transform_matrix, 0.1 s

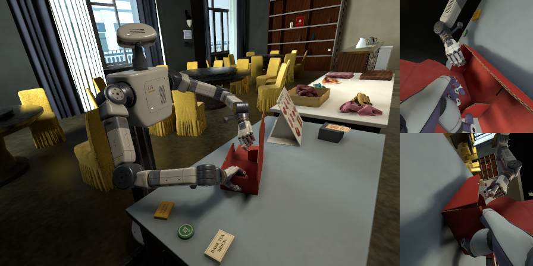R 600 -114 28, 53 28 -80, -23 96 19, 4, tips 15 39 123, 18 57 125, 5 58 124, -13 59 121, -28 61 109. L 572 126 88, 43 2 -90, -10 99 -3, 27, tips 15 -18 108, 16 -75 108, 7 -43 70, -10 -42 60, -22 -40 54. Base. Camera 830 -783 597, -47 79 -40, 87 48 -8
right matrix: -0.815 -0.229 0.532 0.600 -0.083 0.955 0.283 -0.114 -0.573 0.187 -0.798 0.028; gripper: 0.004; thumb: 0.015 0.039 0.123; index: 0.018 0.057 0.125; middle: 0.005 0.058 0.124; ring: -0.013 0.059 0.121; little: -0.028 0.061 0.109
left matrix: -0.897 -0.098 0.431 0.572 -0.101 0.995 0.016 0.126 -0.431 -0.029 -0.902 0.088; gripper: 0.027; thumb: 0.015 -0.018 0.108; index: 0.016 -0.075 0.108; middle: 0.007 -0.043 0.070; ring: -0.010 -0.042 0.060; little: -0.022 -0.040 0.054
base: 0.000 0.000 0.000

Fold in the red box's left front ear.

right matrix: -0.784 -0.243 0.571 0.600 -0.083 0.953 0.291 -0.114 -0.615 0.181 -0.768 0.013; gripper: 0.000; thumb: 0.021 0.074 0.104; index: 0.020 0.039 0.117; middle: 0.005 0.051 0.120; ring: -0.012 0.055 0.120; little: -0.028 0.059 0.109
left matrix: -0.891 -0.206 0.406 0.567 -0.214 0.976 0.025 0.111 -0.401 -0.064 -0.914 0.109; gripper: 0.028; thumb: 0.015 -0.018 0.107; index: 0.016 -0.077 0.108; middle: 0.007 -0.043 0.073; ring: -0.010 -0.040 0.064; little: -0.021 -0.039 0.058
